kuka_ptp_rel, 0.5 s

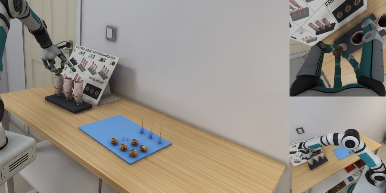R joints -24 32 79 -25 49 -122, 735 210 1005, 45 -16 -88, -82 31 -48, 23, tips 0 -18 146, 90 -29 145, 12 16 147, -12 16 146, -90 -29 145. Torso joints 595. Base. Camera -402 -588 1372, 91 24 -34, 30 -95 11

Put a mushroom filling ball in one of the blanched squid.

PTP_REL {A1 -0.49, A2 1.84, A3 -1.75, A4 -0.01, A5 0.39, A6 -0.90}
GRIP(7.5)
SET_thumb({thumb_x 0.0, thumb_y -0.9, thumb_z 1.8})
SET_ring({ring_x -1.0, ring_y 0.0, ring_z 1.0})
